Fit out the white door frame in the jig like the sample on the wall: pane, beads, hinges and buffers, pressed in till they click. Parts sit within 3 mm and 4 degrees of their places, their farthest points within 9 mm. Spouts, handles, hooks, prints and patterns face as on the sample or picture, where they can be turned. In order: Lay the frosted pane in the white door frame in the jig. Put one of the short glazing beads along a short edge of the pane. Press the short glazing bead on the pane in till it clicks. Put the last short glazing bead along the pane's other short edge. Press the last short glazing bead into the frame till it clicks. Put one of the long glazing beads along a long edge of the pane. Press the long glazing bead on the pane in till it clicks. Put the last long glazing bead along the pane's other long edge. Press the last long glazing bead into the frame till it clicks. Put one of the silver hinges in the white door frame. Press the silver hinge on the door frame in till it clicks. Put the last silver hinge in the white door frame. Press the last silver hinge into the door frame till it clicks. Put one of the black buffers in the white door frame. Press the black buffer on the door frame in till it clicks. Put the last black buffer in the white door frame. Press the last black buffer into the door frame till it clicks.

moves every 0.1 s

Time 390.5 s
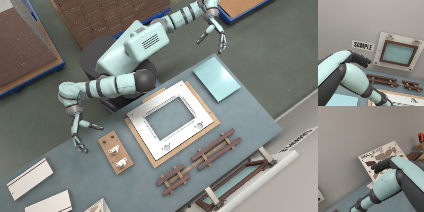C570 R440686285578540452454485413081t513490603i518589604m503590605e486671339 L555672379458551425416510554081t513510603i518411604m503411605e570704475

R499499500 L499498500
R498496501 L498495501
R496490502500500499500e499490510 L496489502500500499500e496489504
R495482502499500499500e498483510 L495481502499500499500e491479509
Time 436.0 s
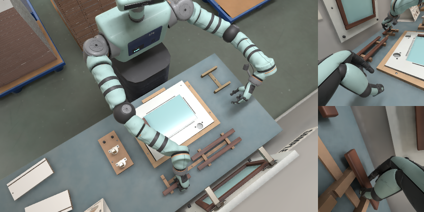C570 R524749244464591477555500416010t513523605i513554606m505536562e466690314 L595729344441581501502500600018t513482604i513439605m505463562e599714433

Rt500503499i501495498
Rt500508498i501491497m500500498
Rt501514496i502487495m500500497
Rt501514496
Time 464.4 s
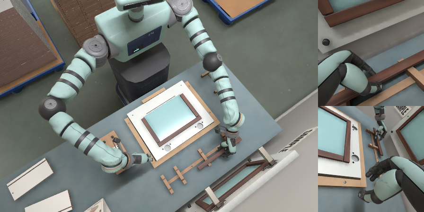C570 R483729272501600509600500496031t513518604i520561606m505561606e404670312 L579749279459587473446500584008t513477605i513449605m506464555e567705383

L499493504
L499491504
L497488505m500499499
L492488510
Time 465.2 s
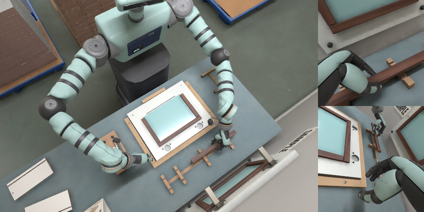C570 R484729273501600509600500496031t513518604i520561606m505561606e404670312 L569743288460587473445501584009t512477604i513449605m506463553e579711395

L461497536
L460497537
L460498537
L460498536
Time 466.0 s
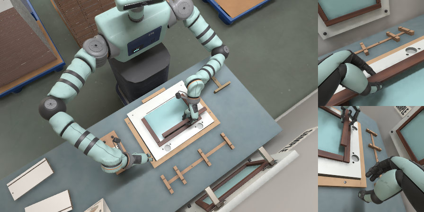C570 R483729273501600509600500496031t513518604i520561606m505561606e404670312 L534742320459587473445501584009t512477604i513449605m506463553e584723409

L460498536e492510499
L460499536e489511497
L462499535e486513496
L466501531e485514496
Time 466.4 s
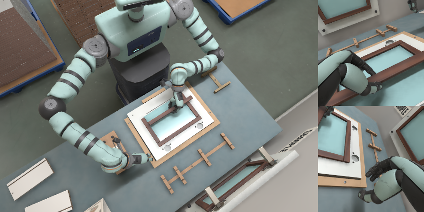C570 R483729273501600509600500496031t513518604i520561606m505561606e404670312 L517742335460587473445501583009t512477604i513449605m506463553e579729408

L471503526e485513497
L479504519e487511498
L486504513e491508500
L492504508e495505501
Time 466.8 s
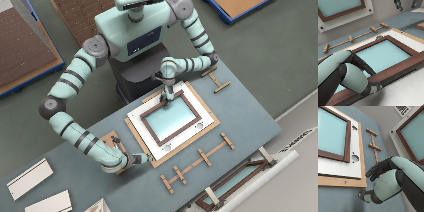C570 R483729273501600509600500496031t513518604i520561606m505561606e404670312 L507744344460587473445500583009t512477604i513449605m506463553e573734408

L496502505e498503501
L498500503t502486496i502512496m500500499e500501500
hold
hold
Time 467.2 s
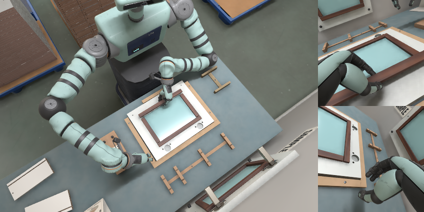C570 R484729273501600509600500496031t513518604i520561606m505561606e404670312 L506745345459587473445500584009t512477604i513449605m506463553e572735408

hold
hold
L501499501
L501499499
L501499500
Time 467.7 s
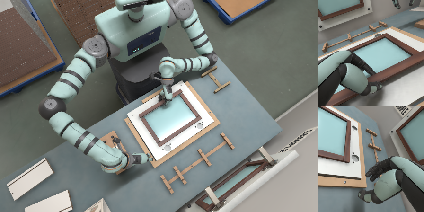C570 R483729273501600509600500496031t513518604i520561606m505561606e404670312 L506745344459587474445500584009t513477604i513449605m506463552e572735408

hold
hold
L500500501
L500501501
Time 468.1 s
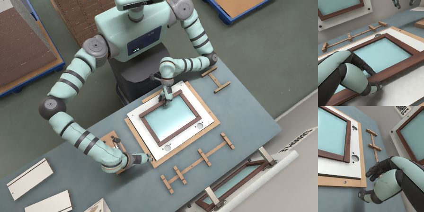C570 R483729273501600509600500496031t513518604i520561606m505561606e404670312 L506746344459587473445500584009t513477604i513449605m506463552e572735408

L501503501499499501500
L501504501
L501504501
L500503502
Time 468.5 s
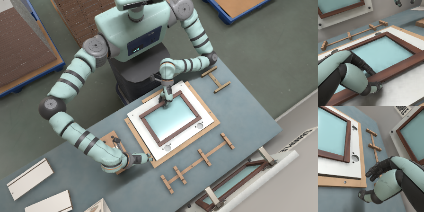C570 R483728273501600509600500496031t513518604i520561606m505561606e404670312 L506748344459587473444500583009t513477604i513449605m506463552e573736409

L500502502
hold
hold
L500499501
hold
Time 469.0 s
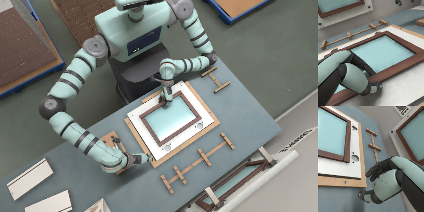C570 R483728273501600509600500496031t513518604i520561606m505561606e404670312 L506749344459587472444500583009t513477604i513449605m506463552e573736410

hold
Lt501493498i501506498
Lt499500500i500501500
Lt500501500i500499500
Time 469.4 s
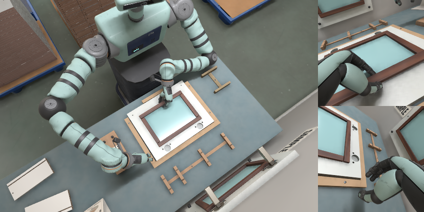C570 R483729273501600509600500496031t513518604i520561606m505561606e404670312 L506749344459587473444500583010t513478604i513448605m506463552e573736410

Lt500502500i500499500
Lt500502500i500498500
Lt500503500i500497500
Lt500506500i500493500m500501504
Lt500507500i500493500m500500505
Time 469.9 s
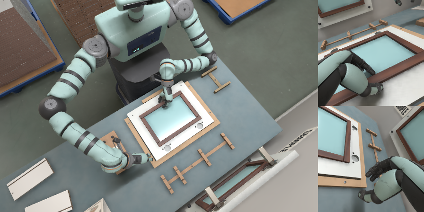C570 R483729273501600509600500496031t513518604i520561606m505561606e404670312 L506749344459587472444500583014t513481604i513444605m506463553e573736410

Lt500507500m500500505
Lt499505500m500500505
L500497501m500500505
L500494501500500499500
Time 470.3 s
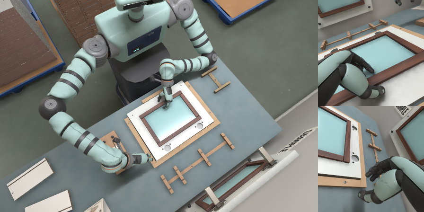C570 R483729273501600509600500496031t513518604i520561606m505561606e404670312 L506749344459587473444500583023t513487604i513439605m506463560e573736410

L501490500502500497500t500498500
L502488498504500494500t500495500
L503489494505501492500e495488481
L505494491506500491500e496486481
